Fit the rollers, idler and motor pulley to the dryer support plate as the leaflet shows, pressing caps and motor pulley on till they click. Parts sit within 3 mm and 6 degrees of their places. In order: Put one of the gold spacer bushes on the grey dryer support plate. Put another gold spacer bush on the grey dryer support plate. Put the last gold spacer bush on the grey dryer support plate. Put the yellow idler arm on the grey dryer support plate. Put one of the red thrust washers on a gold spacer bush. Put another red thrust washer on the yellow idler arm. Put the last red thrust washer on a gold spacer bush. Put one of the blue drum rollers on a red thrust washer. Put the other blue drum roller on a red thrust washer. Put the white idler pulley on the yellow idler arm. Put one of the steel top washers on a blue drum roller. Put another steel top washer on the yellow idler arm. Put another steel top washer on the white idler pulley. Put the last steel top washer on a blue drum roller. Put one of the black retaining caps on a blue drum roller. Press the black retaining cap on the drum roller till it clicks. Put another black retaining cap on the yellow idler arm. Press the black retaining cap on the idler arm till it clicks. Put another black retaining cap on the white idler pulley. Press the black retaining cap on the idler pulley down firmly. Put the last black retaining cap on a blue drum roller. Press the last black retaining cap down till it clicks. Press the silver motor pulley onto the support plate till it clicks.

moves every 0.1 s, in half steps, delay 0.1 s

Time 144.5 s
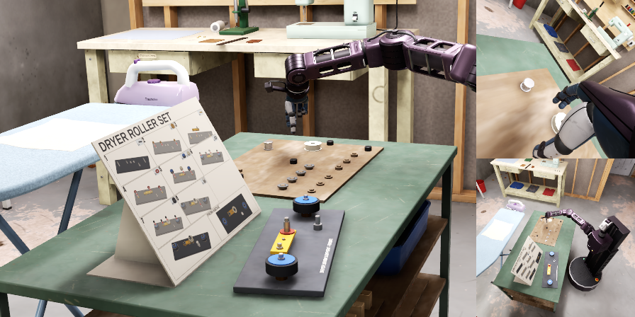C516 R533632791500600500503500600066t513500605i520579605m505579605r492534555l482533550e597575749

R567534562502526500500
R552534543502520500500
R533534526500512500500
R515526511500506500500
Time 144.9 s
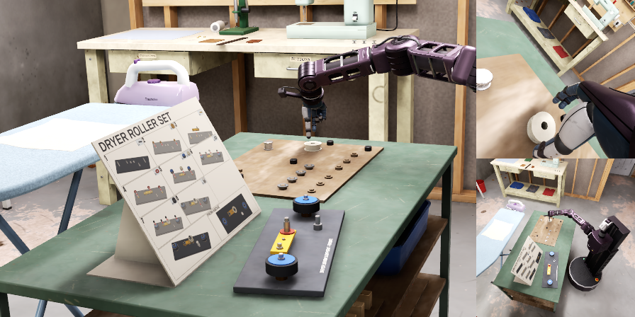C516 R545639803500600500519500598066t513500605i520579605m505579605r492534555l482533550e601579751

hold
R502500498
hold
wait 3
R500498494
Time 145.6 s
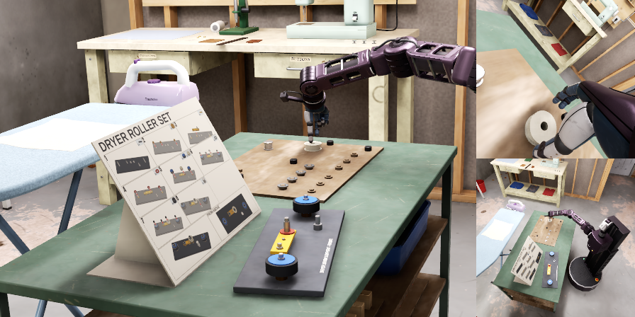C516 R546642804500600500521500598066t513500605i520579605m505579605r492534555l482533550e601580751

hold
hold
hold
R504516496t500503500i500498500m500498500
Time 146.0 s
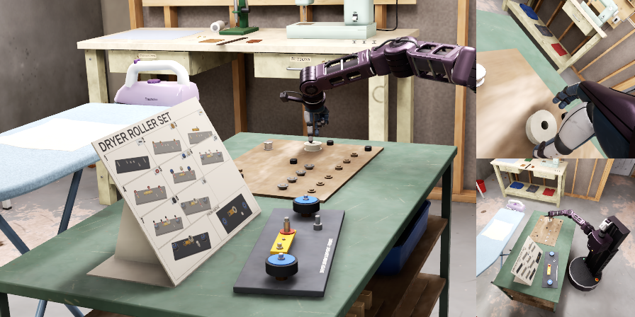C516 R546642804500600500521500598066t513500605i520579605m505579605r492534555l482533550e601580751

R506532496t500509501i499495501m500495500r500500498l501500499
R504532496t500504500i499498500m500498500r500500499
R502520498t500498500i500501500m501501500r500500501l501500500
R502510498r500500501l500500501
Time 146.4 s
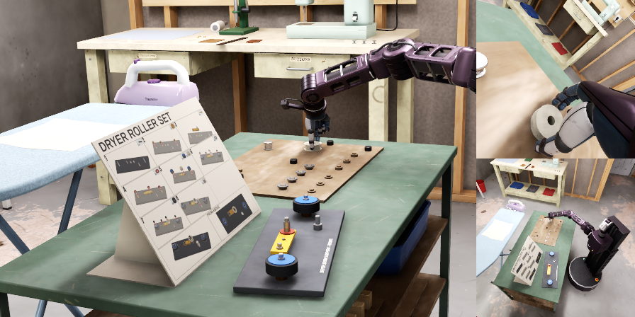C516 R546647804500600500521500598058t513505605i519576606m505576605r492534554l482533549e600581751

R502502498i500501500
hold
hold
Rt500504500i500496500m500495500
R500498498
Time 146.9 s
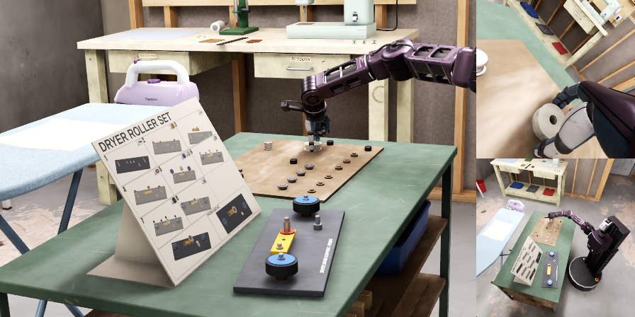C516 R546648804500600500521500598064t513501605i520577606m506578605r492534555l482533550e599581750

Ri500496500m500495500
Rt500503500i500496500m500495500
Rt500503500i500496500m500495500
Rt500503500i500496500m500495500
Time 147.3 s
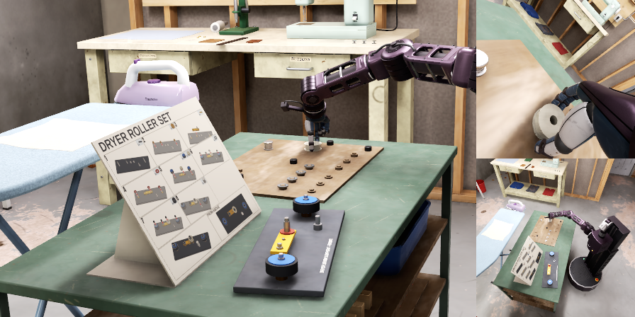C516 R546648804500600500521500598054t513505605i520572606m506571605r492534555l482533550e599581750

Rt500503500i500496500m500495500
Rt500503500i500495500m500495500
Rt500504500i500495500m500495500
Rt500499500i500495500m499500500
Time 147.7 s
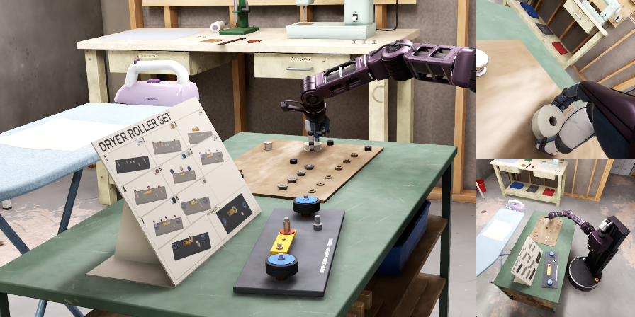C516 R546648804500600500521500598046t513508605i520567606m506566605r492534555l482533550e599581750

Rt500501500i500499500m500499500
Rt500508499i500497499m500497499r500500499l500500499
Rt501515498i500495499m500493498r500500497l500500498
Rt501516498i499494499m500493498l501500498
R498488496t501516498i499491499m500491498l501500498
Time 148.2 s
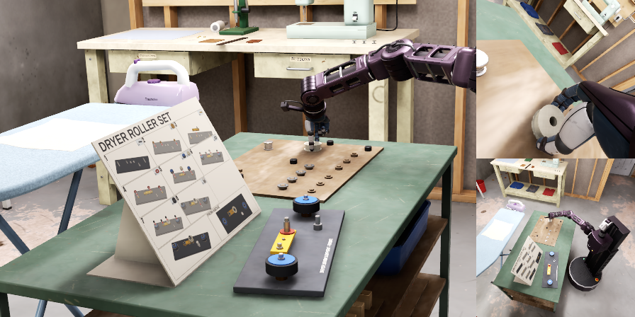C516 R546648804500600500521500598044t513509604i520566605m505565605r492534554l482533549e599581750

R494468492500498500500m500490498r500500498l501500498
R483452479500492500500r500500498
R464446462500486500500t500516498r500500498l500500498
R447454443500478500500
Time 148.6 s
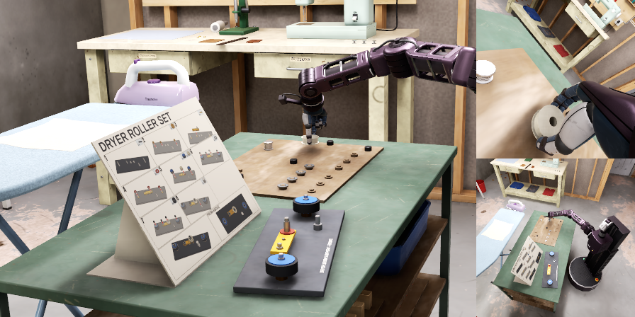C516 R544641801500600500517500598043t513509604i520565605m506564605r492534551l483533547e601580751

R434468424502472500500m499492498r500500498l500500498
R431480414502470500500e479498489
R433486406500468500500
R440488400498468500500r500501498l500501499
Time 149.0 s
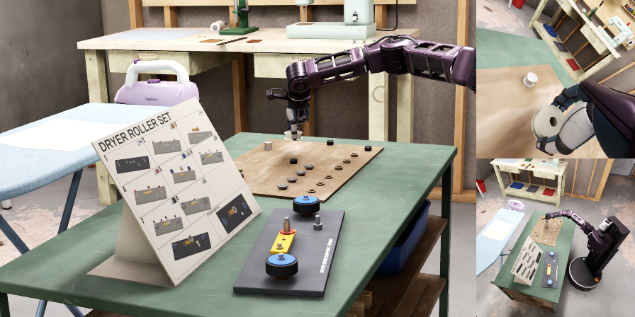C516 R530635786500600501498499600043t513509604i520565605m505564605r492534550l482533545e597578749

R448488397498468500500
R454488395500468500500e479488485
R458488391500468500500e477484483
R464488392500468500500r499501499l500501499e479484483
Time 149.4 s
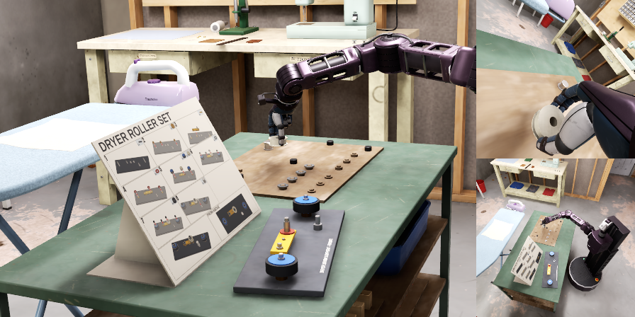C516 R518633764500600501474499597043t513509604i520565605m505564605r492535548l482534544e593576746

R468488390498468500500
R474488388498468500500
R478490387498468500500
R482490387500468500500
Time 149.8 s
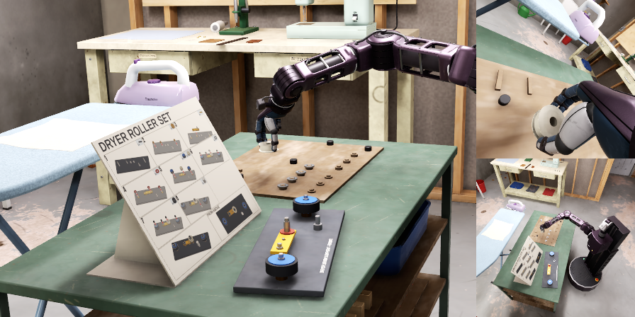C516 R512631741500600500453500588043t513509604i520565605m505564605r491535547l482535543e587574742

R486488387500468500500e473486474
R491488385500468500500e472482470
R495488386498468500500e470486468
R497488386498468500500e472482466
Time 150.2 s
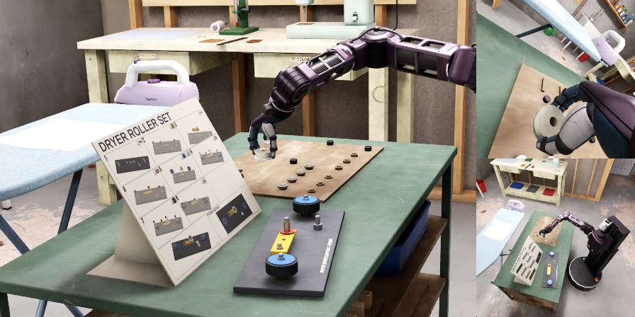C516 R509629717500600501434500575043t513509604i520565605m505564605r491535547l482535543e581571737

R499488384498468500500e468474458
R501488384500468500500e469474454
R504490386500468500500e471480454
R507490384500468500500e471486452
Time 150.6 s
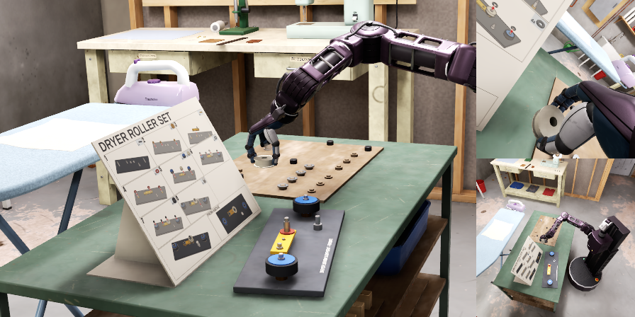C516 R508627694500600501418500557043t513509604i520565605m505564605r491535547l482535543e575566728

R511490384498468500500e471488450
R513492385498468500500e473490448
R513494385500468500500e473492444
R515494385500468500500e473494438
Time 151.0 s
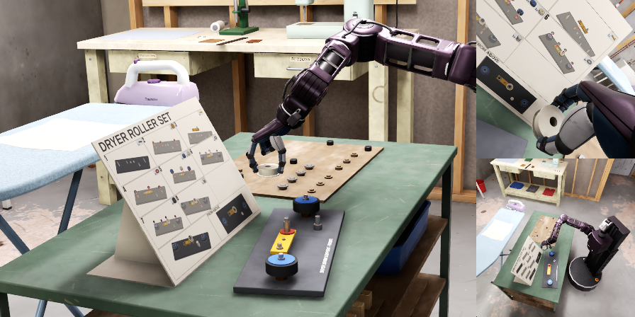C516 R510626669500600500407500537043t513509604i520565605m505564605r491535547l482535543e569563717

R516494387498468500500e477494441
R518494387498468500500e480494437
R518494387500468500500
R520498393500470500500
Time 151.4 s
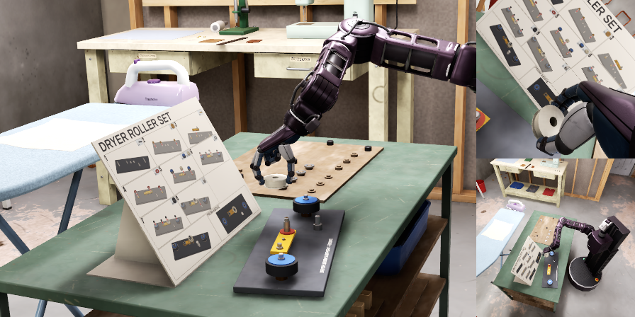C516 R513625646500600500401500515043t513509604i520565605m505564605r491535547l482535543e563562704

R520502403498474500500
R516508425498480502500
R511518449500486502500
R508520472500492500500
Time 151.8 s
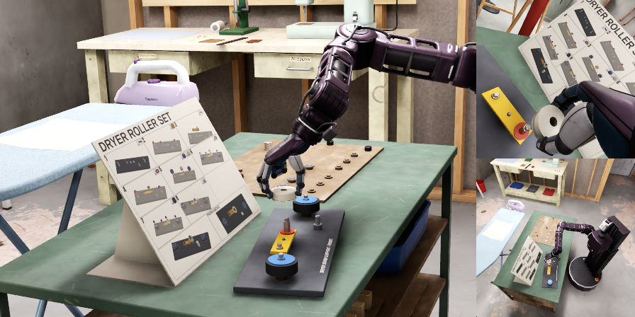C516 R516626627500600500400500497043t513509604i520565605m505564605r491535547l482535543e560563692

R505512488
R502504498
hold
hold
